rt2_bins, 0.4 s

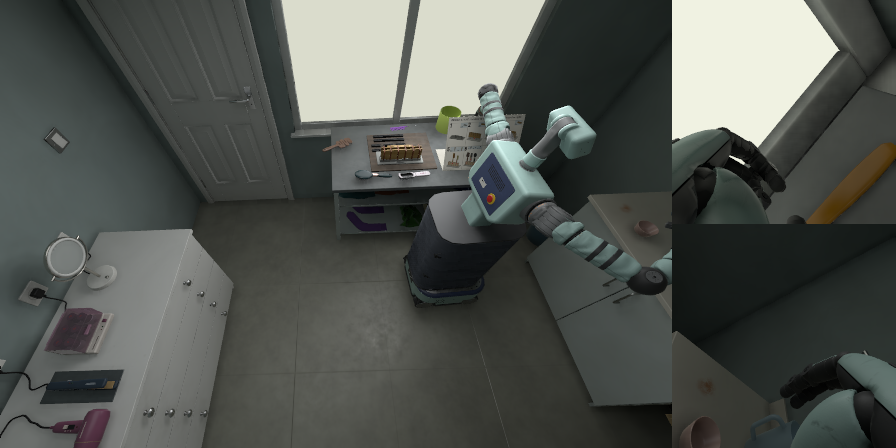R 589 -257 1065, 38 12 -92, 49 82 30, 72, tips 13 -3 105, 17 81 105, 4 82 105. L 292 785 796, 0 0 -100, -15 -99 0, 13, tips 14 -21 90, 14 -57 92, 6 -37 62. Base. Camera -744 -777 1996, 2 57 -82, 100 -8 -4

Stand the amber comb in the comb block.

0 128 128 128 128 128 128 26 128 128 128 128 128 128 128 128 128 128 128 119 128 128 128 213 128 128 128 128 128 128 128 128 128 128 128 128
